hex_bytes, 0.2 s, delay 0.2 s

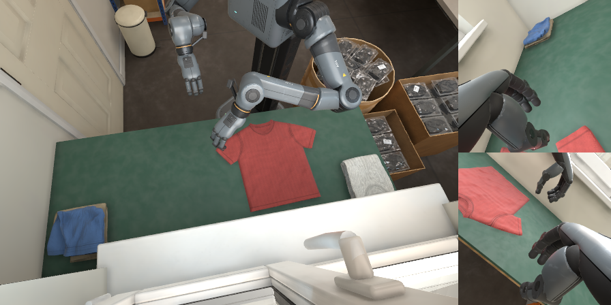R -126 799 621, 2 100 -6, 25 -6 -97, 40, tips 17 19 123, 26 75 124, 6 75 124, -15 75 121. L -11 783 381, 0 100 0, 71 0 70, 40, tips 17 -19 123, 26 -75 125, 6 -75 124, -15 -75 121. Base. Camera 974, 1 93 38, 100 -1 0

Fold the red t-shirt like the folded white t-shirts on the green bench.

8068017FF80080080095980080080080080080080080080080080080080080080080080080095480080080080080080080080080080080080080480096A
